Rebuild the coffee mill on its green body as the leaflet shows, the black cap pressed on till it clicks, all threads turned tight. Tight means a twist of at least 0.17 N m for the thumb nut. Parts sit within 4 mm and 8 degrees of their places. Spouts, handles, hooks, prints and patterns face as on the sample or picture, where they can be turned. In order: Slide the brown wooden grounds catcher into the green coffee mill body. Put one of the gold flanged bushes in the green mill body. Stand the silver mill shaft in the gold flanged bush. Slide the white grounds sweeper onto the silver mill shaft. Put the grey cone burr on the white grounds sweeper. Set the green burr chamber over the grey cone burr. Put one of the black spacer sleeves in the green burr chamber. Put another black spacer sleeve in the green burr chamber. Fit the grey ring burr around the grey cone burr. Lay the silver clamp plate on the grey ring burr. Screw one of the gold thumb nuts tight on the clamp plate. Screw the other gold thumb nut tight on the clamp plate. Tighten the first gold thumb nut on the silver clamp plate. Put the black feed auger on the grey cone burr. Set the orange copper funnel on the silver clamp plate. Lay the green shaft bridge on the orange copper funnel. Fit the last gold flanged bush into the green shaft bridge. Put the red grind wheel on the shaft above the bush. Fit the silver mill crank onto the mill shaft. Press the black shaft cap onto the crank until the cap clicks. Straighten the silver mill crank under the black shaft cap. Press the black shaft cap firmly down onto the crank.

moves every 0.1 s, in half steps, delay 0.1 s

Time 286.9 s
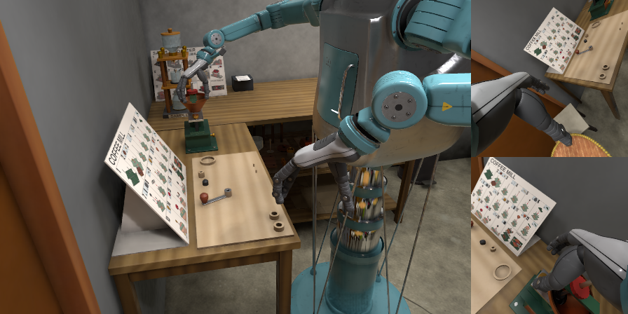C527 R458592549510597476407500462065t515509625i524590626m507589626e539528600 L531587375500600500594500465096t515512623i521394624m504394625e621532345

R532542406495494498500t500504500i500489500m500494500
R532542406495496498500t500503500i500496500m500495500
R532544407495496498500t500499500i500500499m500499500
R532544407495494498500t500504499i500499499m500496499
R530542406495494498500t500501500i500498500m500498500e468536469
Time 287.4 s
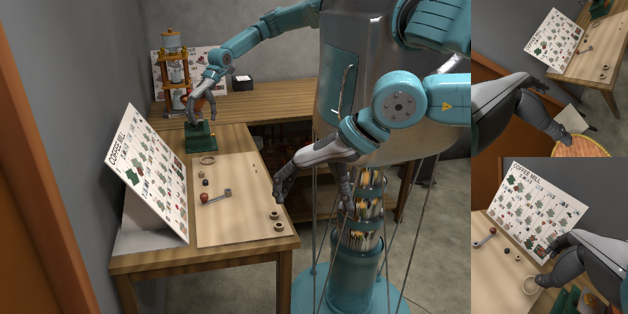C527 R466604523513595472409500458049t515515625i524580625m507579626e533535595 L531587375500600500594500465096t515512623i521394624m504394625e621532345

R532544406495496498500t500504499m500497499e469538467
R532544406495496498500t501509499i500495500m500495499
R532544407495496498500t500499500i500499500m500499500
R530542408495496498500t500497501m500501501
R530542408495494498500
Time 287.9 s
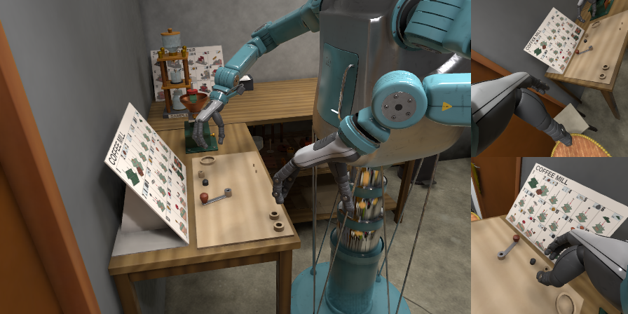C527 R475615498517594469411500454040t515520624i524576625m507575625e525547585 L531587375500600500594500465096t515512623i521394624m504394625e621532345

R530544406495494498500
R532544406495496498500
R531542410495496498500
R526538425496496499500e492542443
R519532442
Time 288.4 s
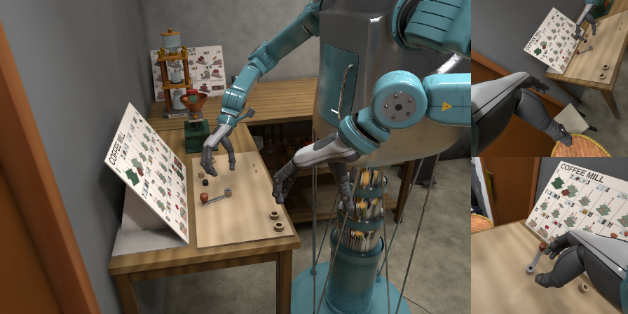C527 R483627474521592465413500450045t515516625i524577625m507577626e521563570 L531587375500600500594500465096t515512623i521394624m504394625e621532345

R510518469
hold
hold
hold
R500500500499498498500
R502504499t500504500i500497500m500497500
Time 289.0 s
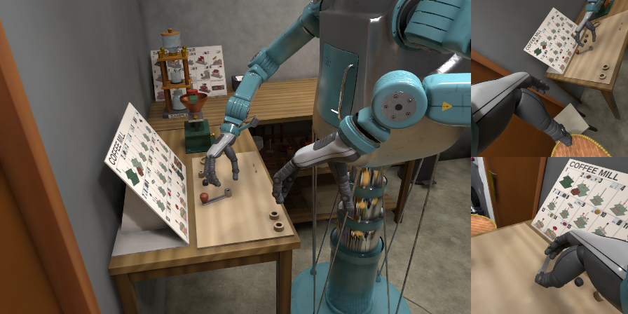C527 R485630468520591465414500449045t515516625i524577625m507577626e520567563 L531587375500600500594500465096t515512623i521394624m504394625e621532345

R501522502t500506500i500495500m500494500
R503540501500498500500
R503546501t500506500i500495500m500494500
R501542502t500505500i500495500m500494500
R500526500t500505500i500495500m500494500
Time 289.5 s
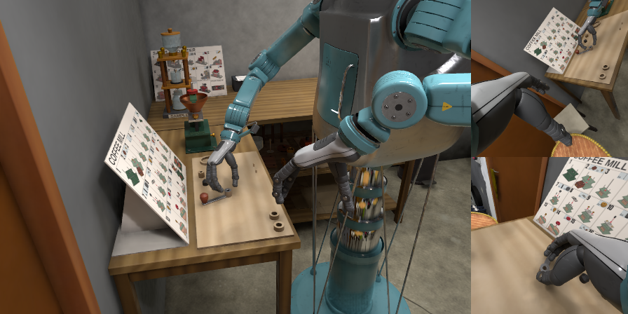C527 R485637468522591465415500448034t515522625i524572625m507571626e521569562 L531587375500600500594500465096t515512623i521394624m504394625e621532345

Rt500505500i500495500m500494500
Rt500506500i500495500m500495500
Rt500501499i500495500m500495500
Ri500495500m500495500
Ri500495500m500495500
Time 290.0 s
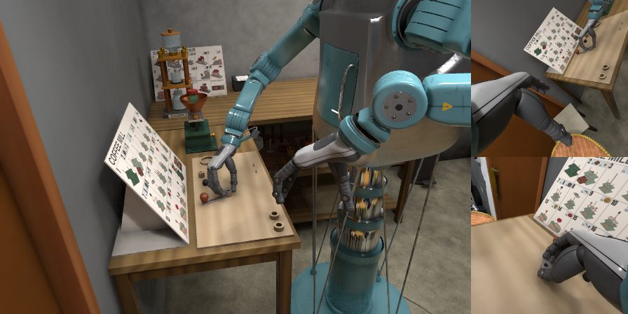C527 R485640468521591465415500448021t515527625i524564625m507562625e522570561 L531587375500600500594500465096t515512623i521394624m504394625e621532345

Ri500495500m499495500
Ri500495500m499501500
Rt500501500i500495500
Rt500501500i500494500
Ri500494500
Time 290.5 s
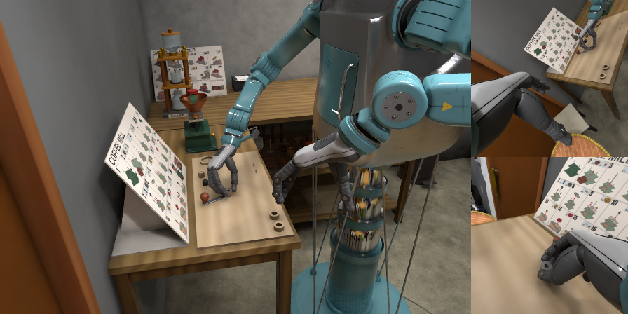C527 R485640468521591465415500448017t515526624i524557626m506559624e522570561 L531587375500600500594500465096t515512623i521394624m504394625e621532345

Rt500505499i499498499m500500501
Rt501514497i498495497m500496499
Rt502522493i497492495m500492497
Rt502523492i498490495m500491496
Rt502523493i498490496m499490496
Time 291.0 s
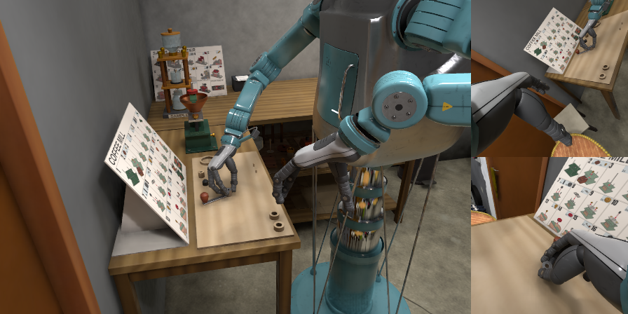C527 R485640468521591465415500448012t515529624i523553625m506558624e522570561 L531587375500600500594500465096t515512623i521394624m504394625e621532345

hold
hold
Ri498492497
hold
hold
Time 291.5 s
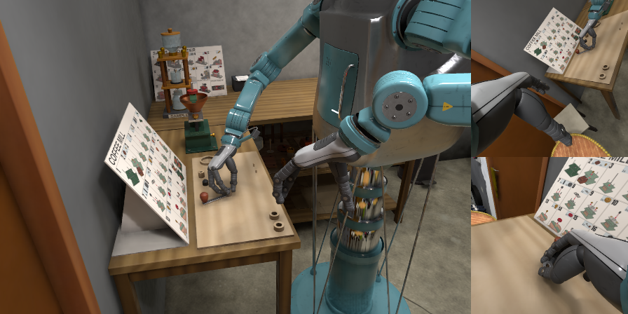C527 R485640468521591465415500448010t516530624i523551624m505558624e522570561 L531587375500600500594500465096t515512623i521394624m504394625e621532345

R497474503
R497444503
R496412501t500517494i499494497
R496394506500502500500t500513496i499495498e481456530
R487392522500512500500t500515495i498494497e486454537
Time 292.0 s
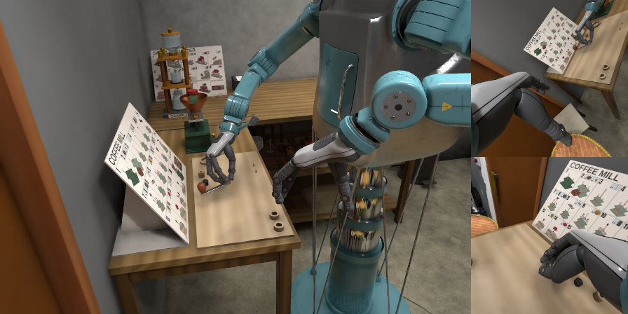C527 R485626468521591465414500448009t516532624i524552625m505560625e520566564 L531587375500600500594500465096t515512623i521394624m504394625e621532345

R476402540502524499500t500518494i498493497m500487494
R469422556502532499500t500519493m500486493
R463436562500536500500t500520493i498491497m500485493
R462452565500538500500
R460460566502538499500
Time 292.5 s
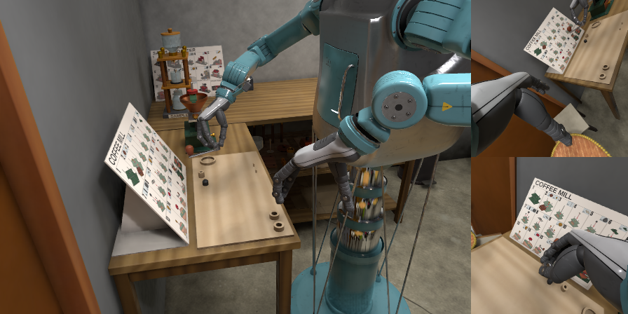C527 R477604481512591461404501472008t516532624i524551625m505560625e520557575 L531587375500600500594500465096t515512623i521394624m504394625e621532345

R461466567502538499500
R463468567502538499500e510476526
R464470566502540499500e508476523
R464468566502540499500m500484492
R467468567503538501500
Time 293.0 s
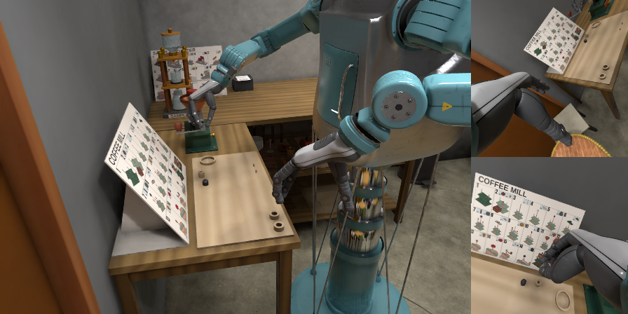C527 R467595499498592461400502507008t515532624i524550625m505560625e524551582 L531587375500600500594500465096t515512623i521394624m504394625e621532345

R470468569503538501500
R472468570502540499500
R476468568502540499500
R477468570502538499500
R479468571502538499500i498494498
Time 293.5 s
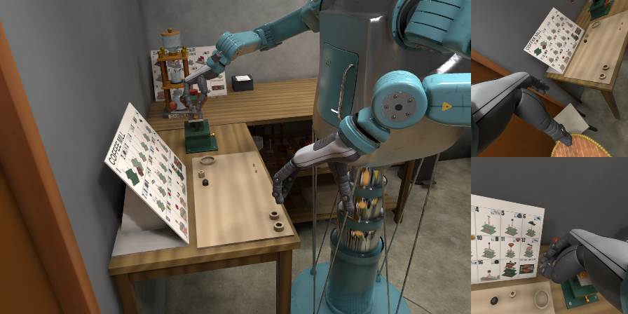C527 R459587517485592465409501542008t515532624i524550625m507560625e526546587 L531587375500600500594500465096t515512623i521394624m504394625e621532345

R482468573502538499500
R484468572502540499500e503476514
R486468573502540499500
R491468574502538499500
R491468576502538499500
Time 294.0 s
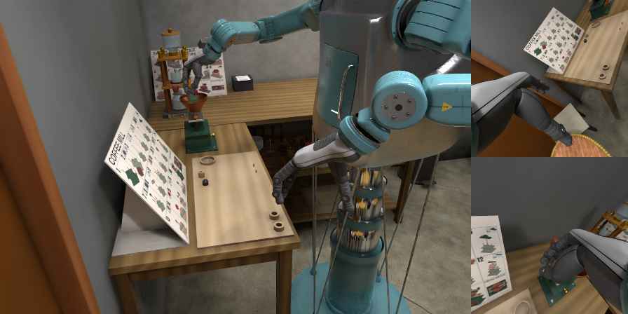C527 R454578537475593473430502571008t515532624i524550625m507560625e527541590 L531587375500600500594500465096t515512623i521394624m504394625e621532345

R493468575501538497500m498483491
R493468575501540497500
R492468573502540499500
R491468576502540499500
R492470573502538499500
